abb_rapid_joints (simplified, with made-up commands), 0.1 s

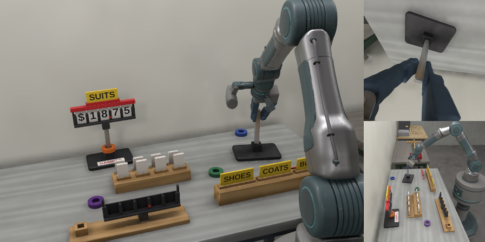R joints 27 32 97 -2 23 4, 643 -312 155, 42 -23 -88, 48 88 0, 15. Torso joints 124. Base. Camera -397 604 747, 79 -46 -40, -52 -86 -4
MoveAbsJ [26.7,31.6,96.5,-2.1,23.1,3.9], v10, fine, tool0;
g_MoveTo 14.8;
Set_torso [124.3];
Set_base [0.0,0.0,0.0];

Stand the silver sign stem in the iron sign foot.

MoveAbsJ [26.8,32.3,97.0,-2.2,22.0,3.9], v50, fine, tool0;
g_MoveTo 0.0;
Set_base [-0.1,-0.1,0.0];
